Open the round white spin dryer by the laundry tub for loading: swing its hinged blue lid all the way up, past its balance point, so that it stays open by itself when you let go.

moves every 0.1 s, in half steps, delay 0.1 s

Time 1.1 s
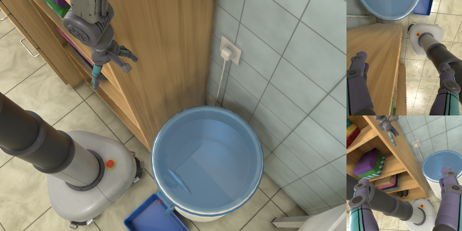C569 R420619246551535578567540438083t500450596i508549597m492549597e361563222 L464644329500600500426500432083t500550596i508451597m492451597e475547323

hold
L504502490500500494500t500496500i500504500m500504500
L510506476498500488500t500493500i500507500m500507500
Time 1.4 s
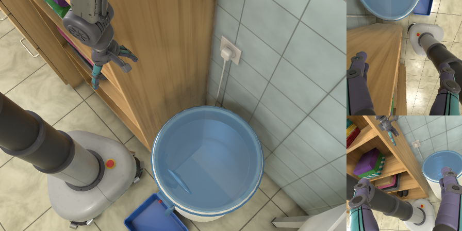C569 R420619246551535578567540438083t500450596i508549597m492549597e361563222 L464644329501600500426501432083t500550596i508451597m492451597e475547323

L518512458498502478500t500490500i500510500m500510500
L524516444498504470500t500489500i500510500m500510500
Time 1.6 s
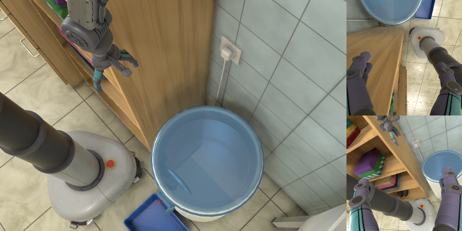C569 R420619246551535578567540438083t500450596i508549597m492549597e361563222 L466645325506600499426504432078t500545596i508456597m492456597e474548320

L524518438496506464500t500491500i500511500m500511500
L522520440494508462500t500493500i500510500m500510500
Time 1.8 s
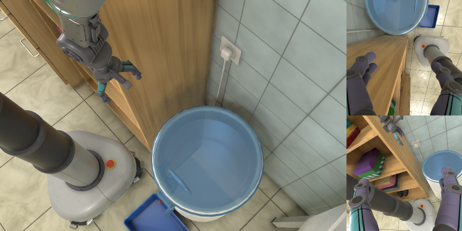C569 R420619246551535578567540438083t500450596i508549597m492549597e361563222 L469647319518598498426513434065t500538596i508462597m492462597e471550313

L522520446492508464500t500495500i500504500m500504500
L522520450490510464500t500495500i500504500m500504500
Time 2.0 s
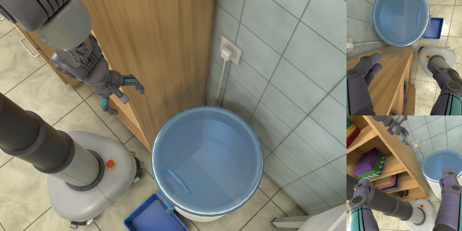C569 R420619246551535578567540438083t500450596i508549597m492549597e361563222 L472649313532595496426522436055t500534596i508468597m492468597e467553305

L522520456488510464500t500501500i500504500m500504500
L520522460486512466500t500490500i500513499m500513499
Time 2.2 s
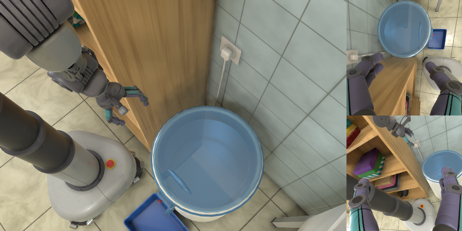C569 R420619246551535578567540438083t500450596i508549597m492549597e361563222 L474651307544590491427529437051t500532596i508470597m492470597e463557300

L522524464486512466500t500501500i500501500m500501500
L522524468486512466500t500499500
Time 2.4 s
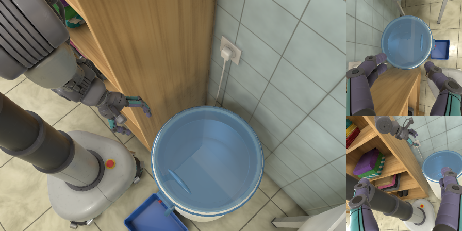C569 R420619246551535578567540438083t500450596i508549597m492549597e361563222 L476653303554583484429534439042t500529597i508476597m492476597e460563298

L524526470486512468500t500501499
L524528472486512468500
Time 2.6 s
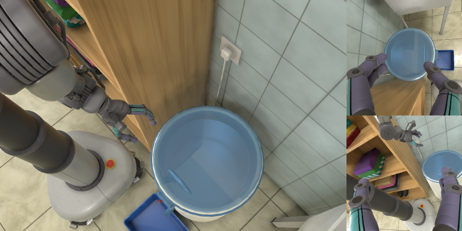C569 R420619246551535578567540438083t500450596i508549597m492549597e361563222 L479656300563575478431540440046t500530597i508473597m492473597e458569296

L522526476486510472500
L516520482488508478500
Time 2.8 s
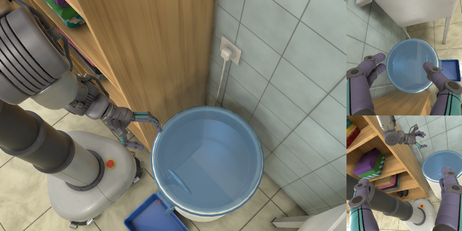C569 R420619246551535578567540438083t500450596i508549597m492549597e361563222 L482659297570566471433545441046t500529596i508472597m492472597e456575296

L510512490494506488500e488528502
L504506498498502496500
